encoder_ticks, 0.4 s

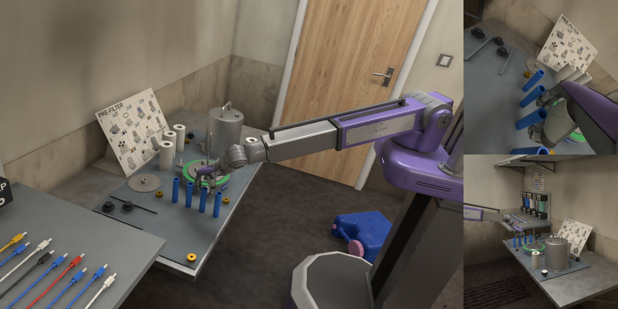R joints -26 74 224 -36 -57 71, 762 256 808, 0 0 -100, 87 -50 0, 38, tips 15 21 122, 23 74 123, 6 74 123, -9 31 78, -18 32 70. Torso joints 706. Base. Camera 532 1252 1555, 13 -86 -49, -96 -22 14
1752,2889,224,1635,1401,2861,38,15,21,122,23,74,123,6,74,123,-9,31,78,-18,32,70,706,0,0,2048

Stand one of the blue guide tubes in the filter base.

1753,2887,225,1635,1402,2862,28,15,27,122,23,68,123,6,67,123,-9,31,78,-17,32,70,706,0,0,2048
